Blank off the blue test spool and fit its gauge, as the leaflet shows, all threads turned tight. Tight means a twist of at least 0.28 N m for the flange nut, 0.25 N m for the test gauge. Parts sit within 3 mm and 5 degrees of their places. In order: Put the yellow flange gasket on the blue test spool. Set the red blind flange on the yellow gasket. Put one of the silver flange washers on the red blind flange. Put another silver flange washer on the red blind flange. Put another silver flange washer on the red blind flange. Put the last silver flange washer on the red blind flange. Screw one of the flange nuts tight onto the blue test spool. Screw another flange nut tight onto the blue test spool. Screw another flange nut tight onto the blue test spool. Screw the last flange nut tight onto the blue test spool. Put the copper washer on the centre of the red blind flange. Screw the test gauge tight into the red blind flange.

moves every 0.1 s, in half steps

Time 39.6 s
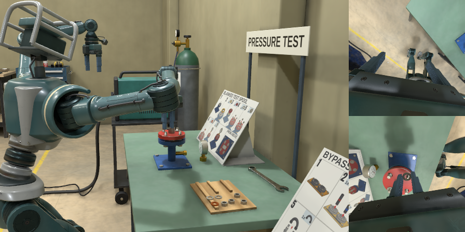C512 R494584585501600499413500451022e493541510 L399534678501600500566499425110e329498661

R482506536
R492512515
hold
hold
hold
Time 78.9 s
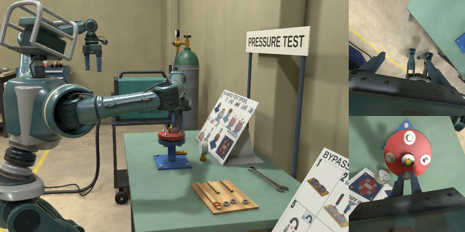C512 R505591606500600500408500539018e495544532 L399534678501600500566499425110e328498661

R500502498500612502500
R500502498500612502500e498490498
R500502498500612502500
R500500498500610502500
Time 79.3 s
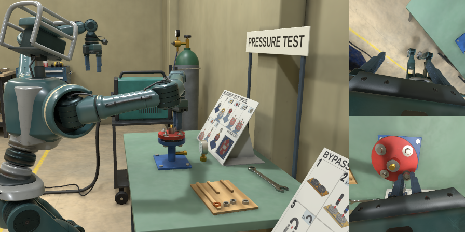C512 R505591606501600500465500594018e495542532 L399534678501600500566499425110e328498661

R500500498500612502500
R500500498500610502500
R500500498502612502500
R500500498502610502500
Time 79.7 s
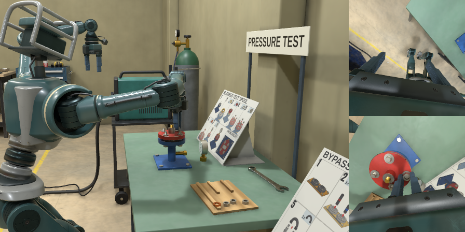C512 R505591606500600500544500590018e495542532 L399534678501600500566499425110e328498661

R500500498502612502500e498488498
R500500498500610502500
R500502498500612502500
R500502500500588502500
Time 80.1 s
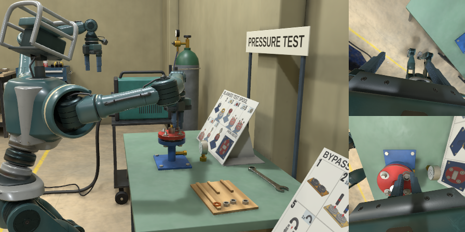C512 R505591606500600500595500532018e494540532 L399534677501600500566499425110e328498661

R500500498500544502500
hold
hold
hold
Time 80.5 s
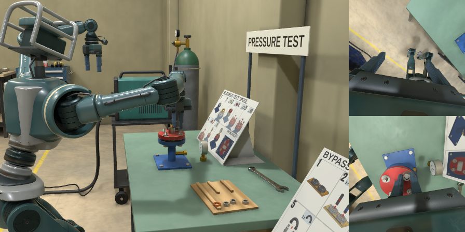C512 R505591606500600500598500521018e494539532 L399534678501600500566499425110e328498661

R500500500500500500510
R500500500500500500509
R500500500
hold
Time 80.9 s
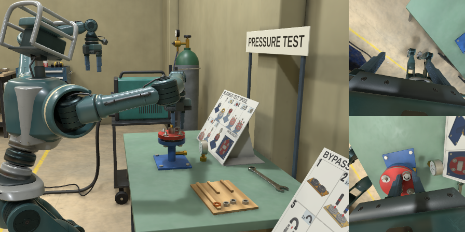C512 R505591606500600500598500521027e494539532 L399534677501600500566499425110e329498661

R500500500500474500500
R500500500500430500500
R500500500500398500500
R500500500500388500500
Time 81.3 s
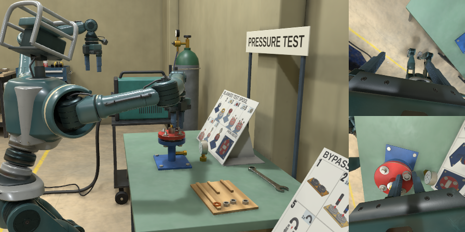C512 R505591606500600500574500568027e495541532 L399534677501600500566499425110e328498661

R500502500500386498500
R500500500500384498500e500500500
R500500500500384498500
R500500500500386498500
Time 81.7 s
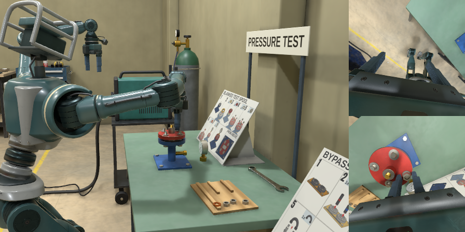C512 R505591606500600500498500600027e495541532 L399534677501600500566499425110e328498661

R500500500500384500500
R500500500500386500500
R500500500500386498500
R500500500500386498500
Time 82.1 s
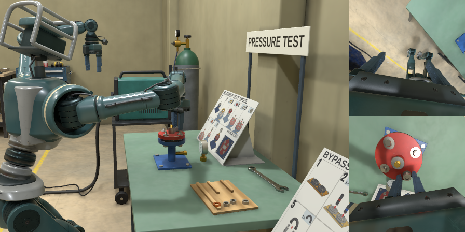C512 R505591606500600500425500566027e495543532 L399534677501600500566499425110e328498661

R500500500500384498500
R500502500500386500500e500500500
R500500500500386500500
R502498500500386498500
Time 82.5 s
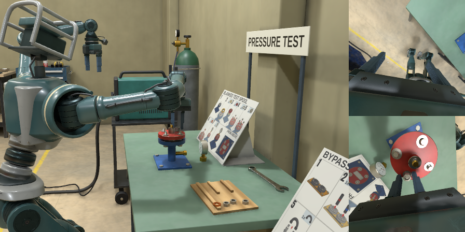C512 R505591606500600500401500489027e495544532 L399534677501600500566499425110e328498661

R500500500500386498500
R500500500500386500500
R500500500500386500500
R500500500500386498500
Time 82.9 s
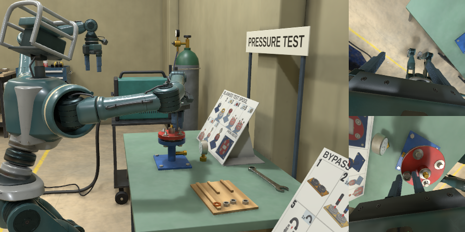C512 R505591606500600500441500419027e495546532 L399534677501600500566499425110e328498661

R500500500500386498500
R500500500500384498500e500498500
R500500500500386500500
R500500500500386500500
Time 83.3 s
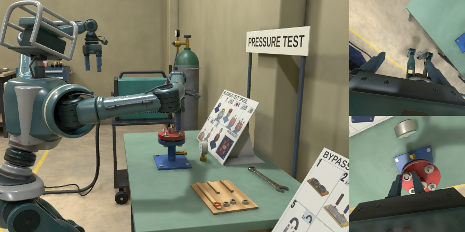C512 R505591606500600500521500402027e495546532 L399534677501600500566499425110e328498661

R500502500500400500500
R500500500500426498500
R500500500500452498500
R500500500500472500500
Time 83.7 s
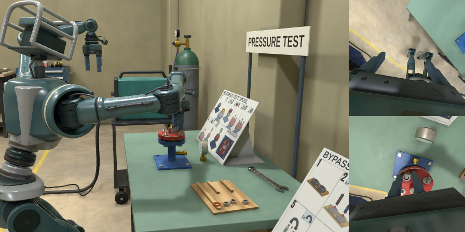C512 R505591606500600500564500423027e496547532 L399534677501600500566499425110e328498661

R500500500500486500500
R500500500500494500500
hold
hold
R500500500500502500483
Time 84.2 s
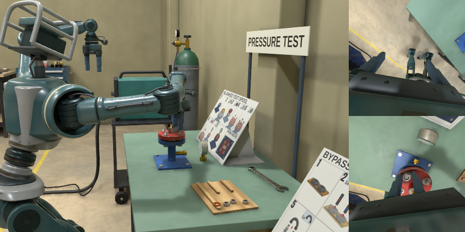C512 R505591606500600500568500427027e496547532 L399534677501600500566499425110e328498661

hold
R500500500500500500500
hold
R500500498500524500500
